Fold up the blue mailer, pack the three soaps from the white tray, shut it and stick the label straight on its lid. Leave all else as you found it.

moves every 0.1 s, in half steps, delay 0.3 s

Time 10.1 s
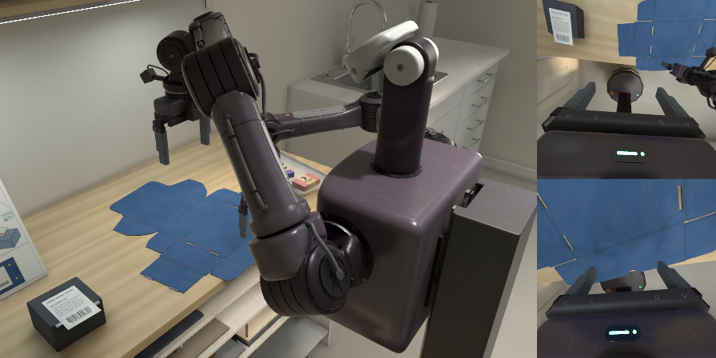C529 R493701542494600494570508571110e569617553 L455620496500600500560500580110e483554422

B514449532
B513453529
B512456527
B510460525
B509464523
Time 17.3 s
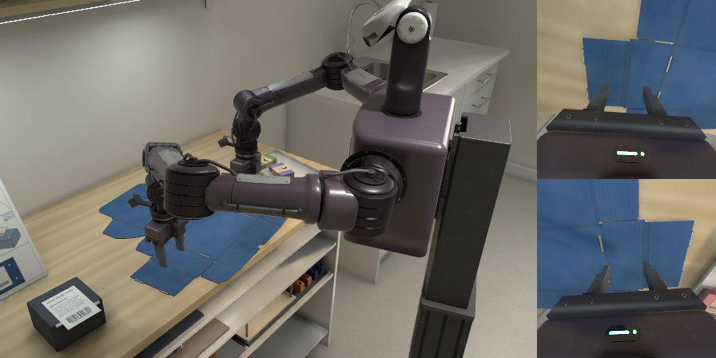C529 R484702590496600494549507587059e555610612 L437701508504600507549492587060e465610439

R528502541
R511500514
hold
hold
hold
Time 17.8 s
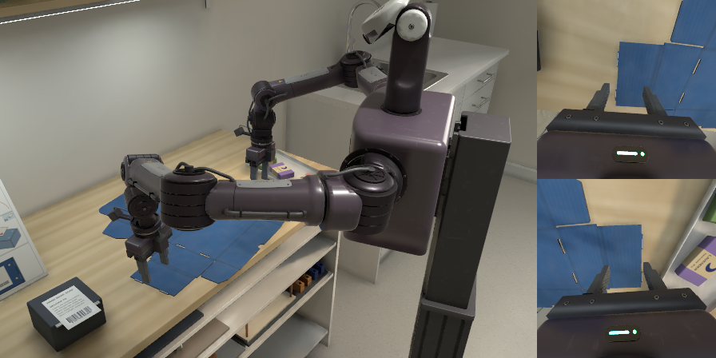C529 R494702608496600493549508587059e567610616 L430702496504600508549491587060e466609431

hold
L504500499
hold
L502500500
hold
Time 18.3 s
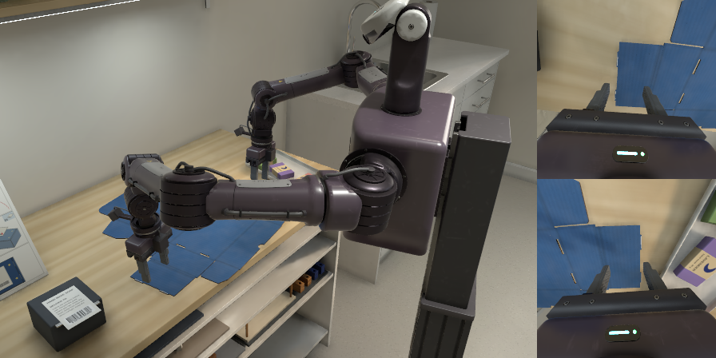C529 R494702608496600493549508587059e567610616 L430702497504600507549491587060e466609432

hold
hold
R508516500500502500500 L498518500500502500500
R513534506500504500500 L494536501500504500500
R511542504 L496544503
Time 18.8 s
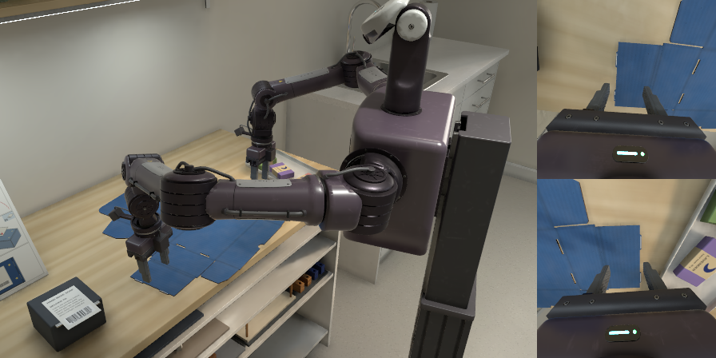C529 R494702608496600493549508587059e567610616 L430702497504600507549492587060e466609432

R504538499 L500540502
R501522496 L502524498
R501508496
hold
hold
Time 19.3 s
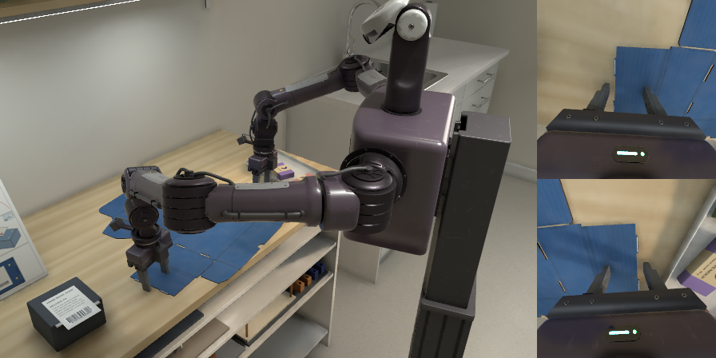C529 R495710609496600494551508586059e567613616 L429710498504600507550492586060e465614435

R495504487 L510506508
R490500478 L516502517
R489496476 L516500517
R495492487 L510494508
R499474492 L510476508
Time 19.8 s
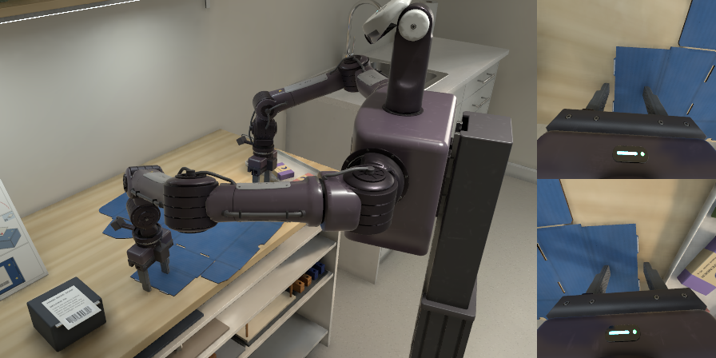C529 R495711609497600495551506586060e566613616 L430711498503600506550493586061e465614436

R496456489 L510458510
R492450481 L513452516
R489452476 L516454521
R484458470e483480495 L519458527e501478516
R481462467e476474490 L520462531e500478522
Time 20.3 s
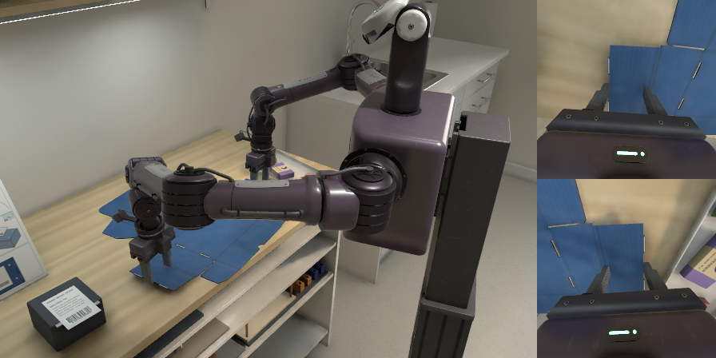C529 R494705606497600494551507586060e566612616 L431705500503600506550493586061e465612436

R479466463e474474491 L523468534e503478524
R478472459e474482491 L526474538e503478526
R476480458e472488491 L526480542e504486530
R482482461e478484490 L527484534e502492520
R519480482e516482501 L527482491e500488480
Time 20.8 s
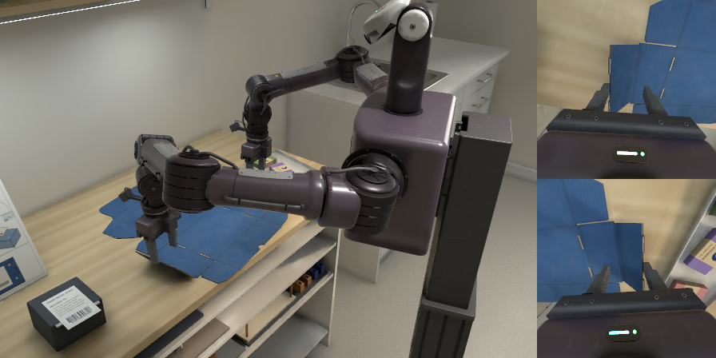C529 R490694600497600495551506586060e563606615 L435695507503600506550493586061e466605439

R559478499e556490514 L533478447e504472438
R574490472e556502514 L561490448e505482440
R568512432 L591512475e502502459
R552534421 L594536492
R537550428 L582552501
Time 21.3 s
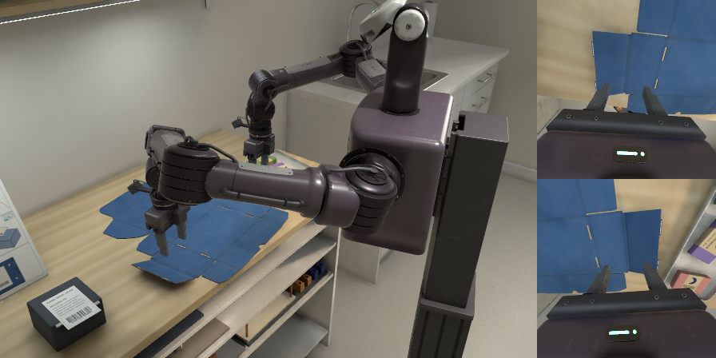C529 R495690595496600493551508586059e566602615 L442690505504600507550492586060e467600436

R524570443 L560572505
R514580459 L542580504
R510562478 L523562502
R507538493 L508538499
R504516497 L502516498
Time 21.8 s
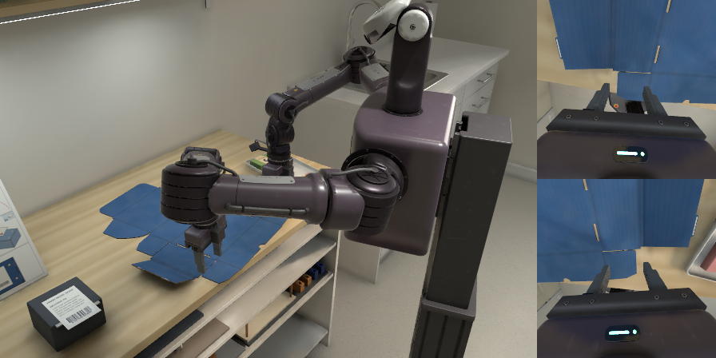C529 R506703576496600494551508586059e569607616 L464704504504600507550492586060e466605430

hold
L502504498
hold
R499500496 L504504499
R496500489 L507502507
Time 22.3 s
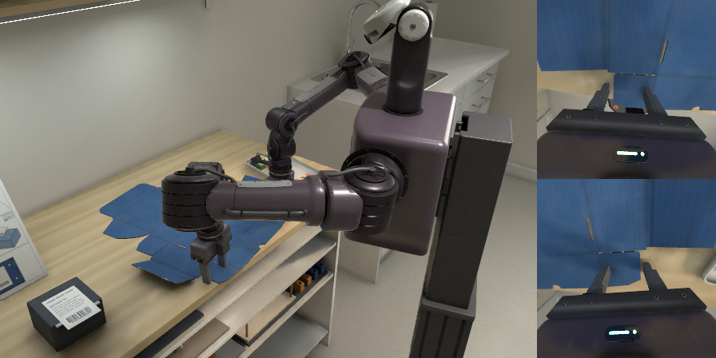C529 R507710575496600494550507586059e566610616 L465710505504600507550492586060e466610432

R490500481 L513502516
R491498483 L513500514
R496492489 L508494509
R494478489 L508480509
R493464487 L510464512
R492456479 L514456518
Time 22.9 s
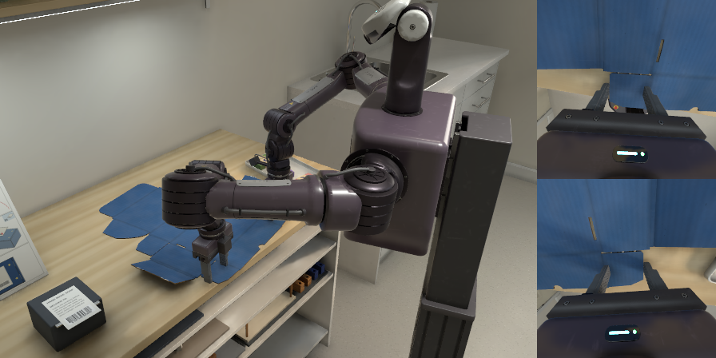C529 R506711573497600495551506586060e563611615 L466711506503600506550494586061e466611435

R487454474 L517456523
R484458468493500503500 L520458529507500497500
R479460463489500506500 L523460536511500494500
R476464458483498509500 L526464542517502491500
R473470452478498512500 L529470545522502488500
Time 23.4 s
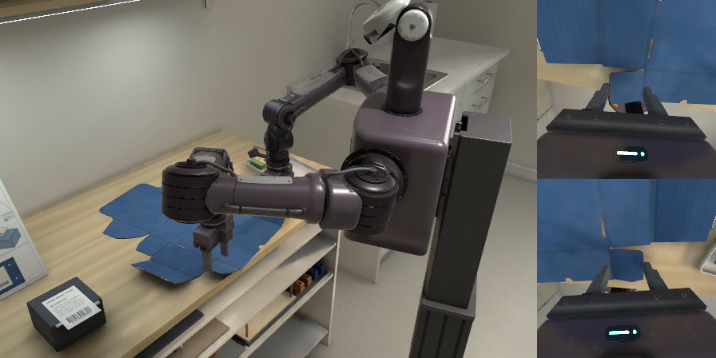C529 R505702571497600495551506586061e563608615 L467702507503600505550494586061e466607435

R472480448472500515500 L532482549527500483500
R472490448471500518500 L532492549529500482500e499522474
R473504452471500518500 L529506547529500482500e500528478
R475520456472500515500 L527522544527500483500
R481538465478500512500 L520540533524500485500
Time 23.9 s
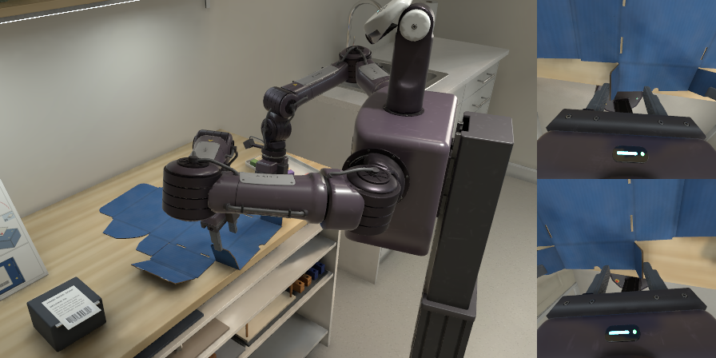C529 R499692561489598482550521584059e565606615 L473692518511598519549478585060e466606433

R485550474481500510500e505524503 L515550524518500488500
R490540481 L511538516511500494500
R500536490497500505500 L509536504506500499500
R506530497 L506532497
R504522501 L501524494
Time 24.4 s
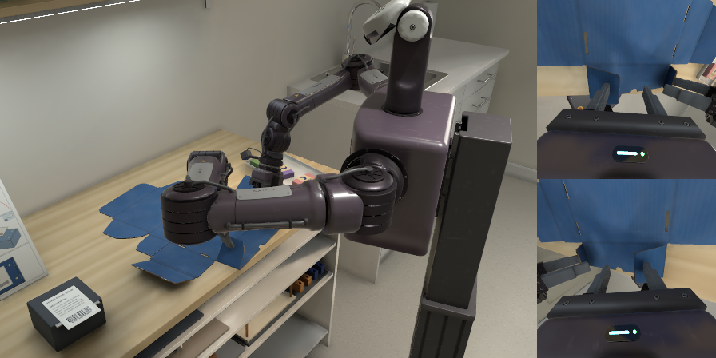C529 R492698551478589461546545577059e568612616 L479698528523589539544455577060e466616429

R503508504 L499508494
R505492507502500498500 L494490491498500500500
R515460524511500494500 L485462472487500507500
R522432543522500488500e506484501 L474434458478500514500e497436507
R523430557528500485500e489454496 L462430452473500517500e501428516
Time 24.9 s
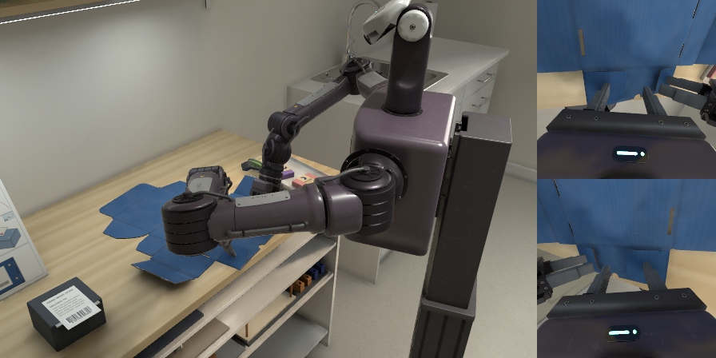C529 R493704550476588460545547576059e568615616 L480705529524588541544452576060e466620429

R515446568528500485500e482444493 L446444453472500515500e500440522
R494464585524500487500e478466492 L423466460478500512500e503460526
R473486593518500488500e472480491 L405486473484500511500e501470528
R451508585513500491500 L402508498490500510500
R432522572511500494500 L402522521494500513500
